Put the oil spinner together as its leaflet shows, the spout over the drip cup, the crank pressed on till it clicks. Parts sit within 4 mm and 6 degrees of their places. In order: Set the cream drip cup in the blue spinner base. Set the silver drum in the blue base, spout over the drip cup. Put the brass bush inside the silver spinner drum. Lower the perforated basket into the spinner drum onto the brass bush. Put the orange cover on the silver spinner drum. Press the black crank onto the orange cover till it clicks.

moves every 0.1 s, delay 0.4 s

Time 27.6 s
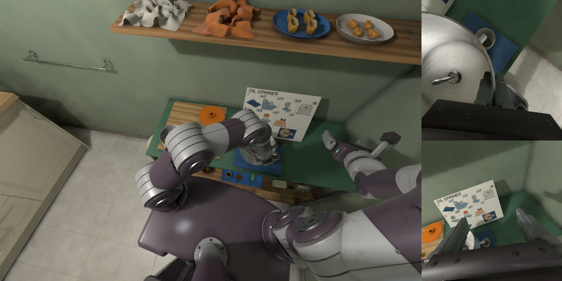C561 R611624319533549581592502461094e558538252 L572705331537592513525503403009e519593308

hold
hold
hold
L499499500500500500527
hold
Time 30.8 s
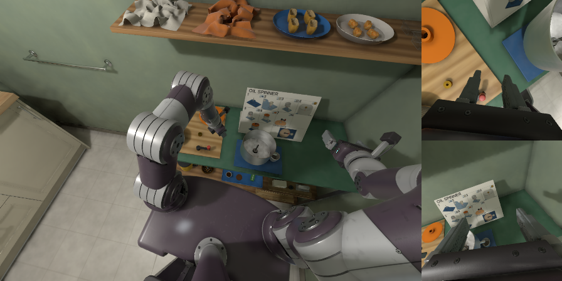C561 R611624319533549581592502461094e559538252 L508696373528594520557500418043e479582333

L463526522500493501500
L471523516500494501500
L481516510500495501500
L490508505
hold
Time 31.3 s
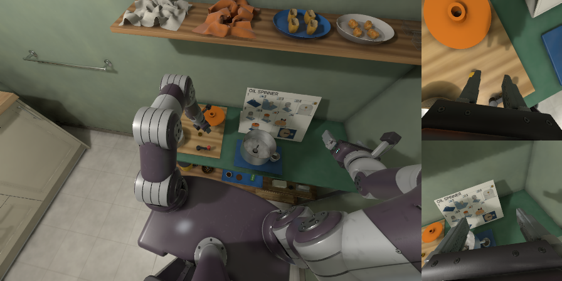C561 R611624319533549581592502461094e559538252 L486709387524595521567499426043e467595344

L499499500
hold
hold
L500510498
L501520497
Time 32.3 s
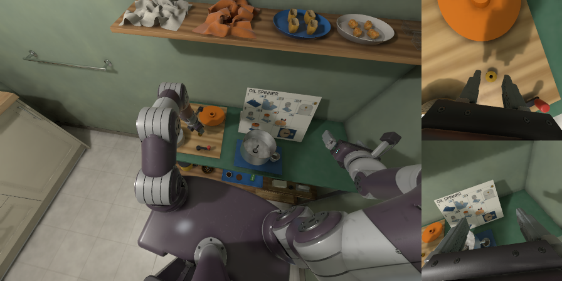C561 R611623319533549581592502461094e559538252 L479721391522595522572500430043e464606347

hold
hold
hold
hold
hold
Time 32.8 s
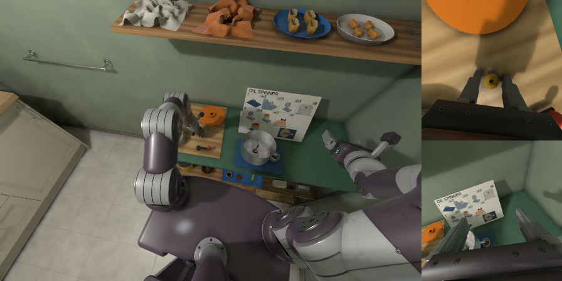C561 R611623319533549581592502461094e559538251 L479730390521595522572500430043e465614347

hold
hold
hold
L500500499500500500479
hold
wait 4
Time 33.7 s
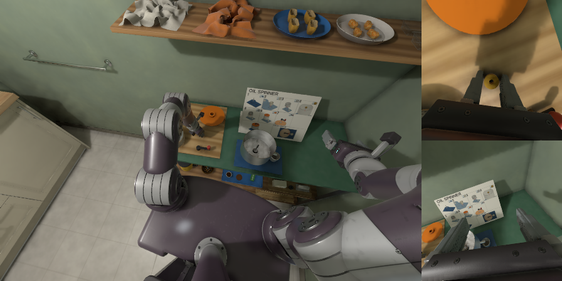C561 R611623319533549581592502461094e559538252 L479730391521595522572501430027e465614348

L501487498
L503473498
L512464495500503500500
L522461489500507500500
L530462485500510500500
L536464483499511500500
L540468482499512500500
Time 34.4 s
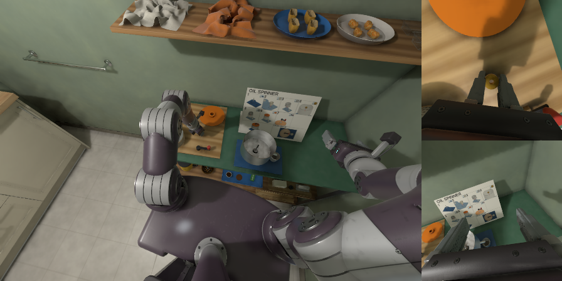C561 R611623319533549581592502461094e559538251 L481723390521595522571501430027e466605346

L541470481500512499500
L542472480500512499500
L543473480499512500500
L543475480499511500500
L545477479500511499500
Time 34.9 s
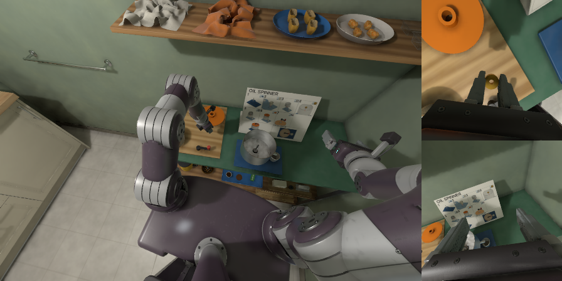C561 R611624319533549581592502461094e559538252 L499704382524595518557501418027e478587340

L546479479500512499500
L546480478499512500500
L546483478499512500500
L547487478500512499500
L547491478500511499500
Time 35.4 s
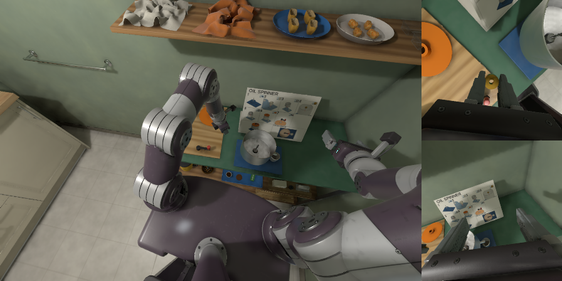C561 R611624319533549581592502461094e559538252 L522692371528595513538501408027e492576333

L547496478500511499500
L546504478500511499500
L543512480500511499500
L531515486500509499500
L518514491500506499500
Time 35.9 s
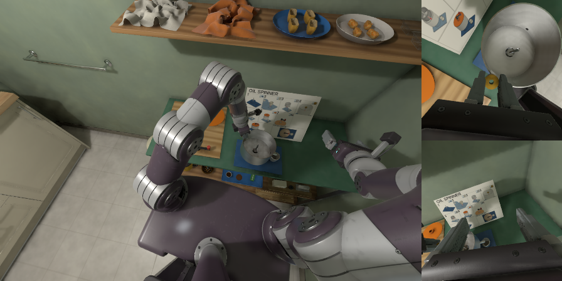C561 R611624319533549581592502461094e559538252 L547685359529595506517501402027e506574326

L507509495
hold
hold
L499498500
L500499500
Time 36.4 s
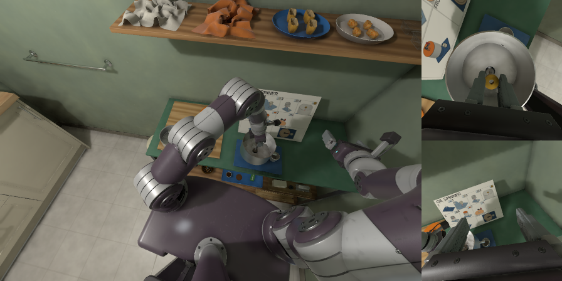C561 R611624319533549581592502461094e558538252 L564692351530596501502500400027e515583324

L499501501
L499503501
L498504501
L498505501
L498504501501501499500
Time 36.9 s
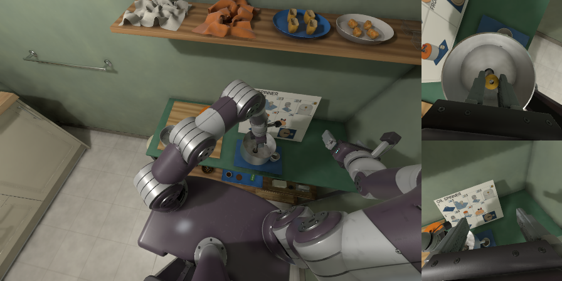C561 R611624319533549581592502461094e559538252 L565692351530595501502501400027e515583324

L499503500
L499503499
L500503500
L500502500
L499499500
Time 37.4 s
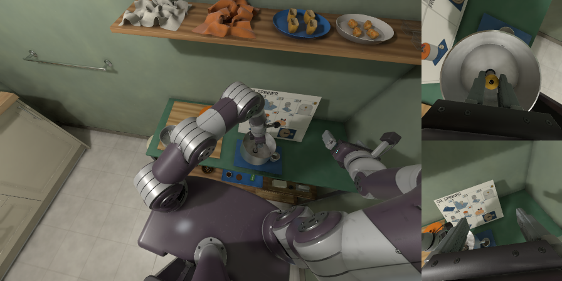C561 R611624319533549581592502461094e559538252 L564695352531595501501501400027e515586325

L500499500
hold
hold
hold
hold
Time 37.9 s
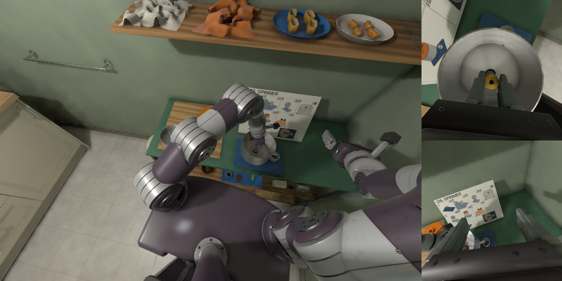C561 R611624319533549581592502461094e559538252 L564697352531595501501501400027e516586325

L500500500
L500508500500499500500
L499516500
L499521500
L499522499
L499522499
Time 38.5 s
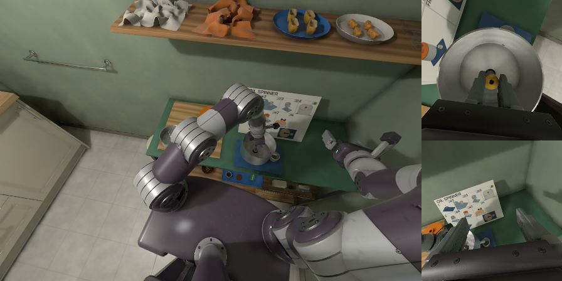C561 R611623319533549581592502461094e559538252 L564698352530595501501501400027e516588325

L498519499
L498514499
L498508499
L499502499
hold
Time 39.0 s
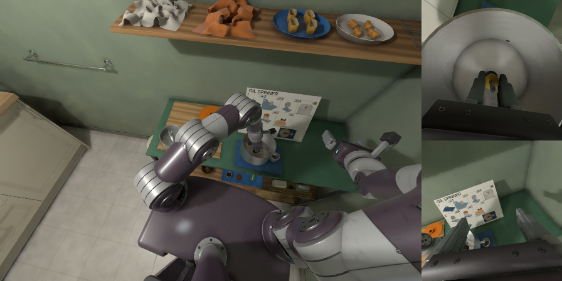C561 R611624319533549581592502461094e559538252 L564710352530595501502501400027e518598326

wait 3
L498499500
hold
hold
L498500500
L498501500
hold
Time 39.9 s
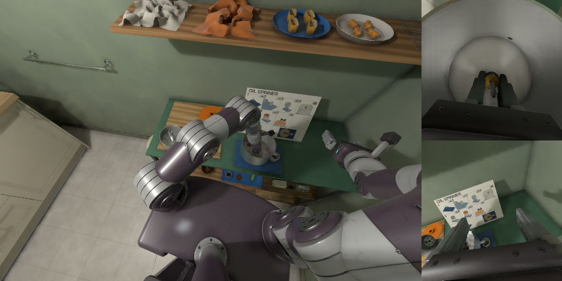C561 R611624319533549581592502461094e559538252 L564712352530595501502501400027e518600327

hold
L499499500
hold
hold
hold
hold
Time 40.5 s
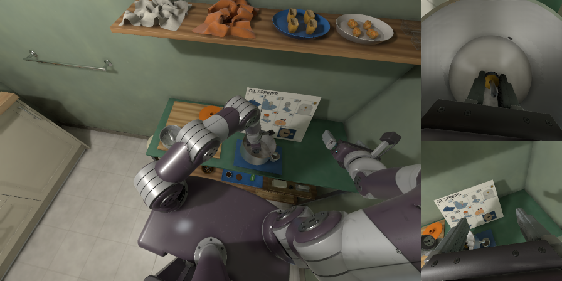C561 R611624319533549581592502461094e559538252 L564712352530595501502501400027e518600327

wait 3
L499499499500500500516
hold
hold
L498499499
hold
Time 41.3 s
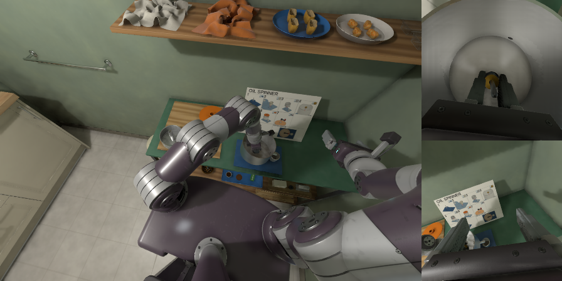C561 R611624319533549581592502461094e559538252 L564712352530595501502501400041e518600327

hold
L499497500
L499485500
L499472500
L499459499
L498452499
L495458500
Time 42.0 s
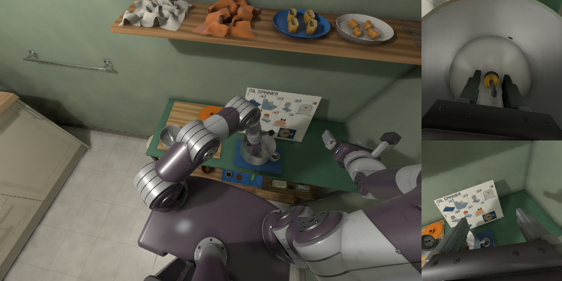C561 R611624319533549581592502461094e559538252 L564711352530595501502501400043e517598327

L489470501499499500500
L475480505500495499500
L460486508502490498500
L451490510503487497500
L446493510503485496505
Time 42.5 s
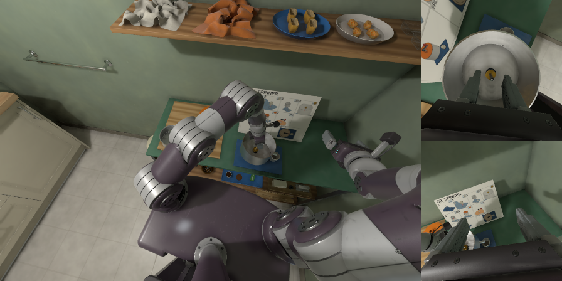C561 R611624319533549581592502461094e559538252 L563691352531595502502501400043e513580324

L445496509503485496500
L444498509503485497500
L444499510503485497500
L445500510504484496500
L445501510504484496500
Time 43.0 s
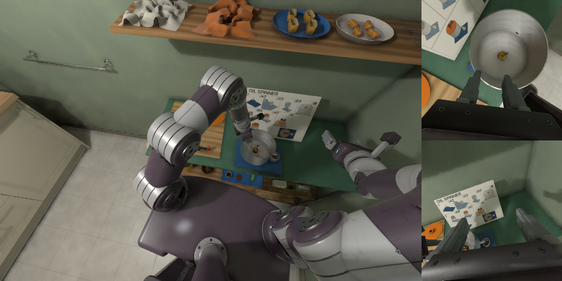C561 R611624319533549581592502461094e559538252 L540685357535593512523504403048e495572322

L445502510503485497500
L445502511503485497500e471504491
L445502511503484497500e473503495
L444504511503484497500e474503498
L445504511504484497500e475504502
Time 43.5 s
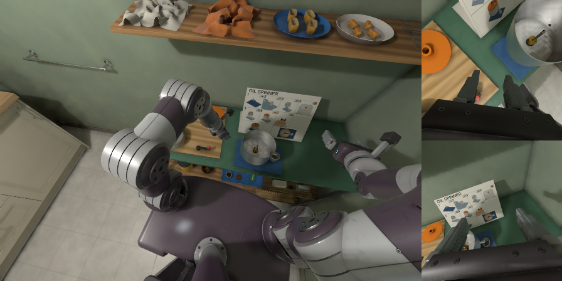C561 R611624319533549581592502461094e559538252 L511685363537588528550507414048e474575313

L445505511504484497500e475505506
L445506511504484497500e473506509
L444506512504484496500e471507512
L444507511504484496500e470509511
L444509511504484497500e470513507
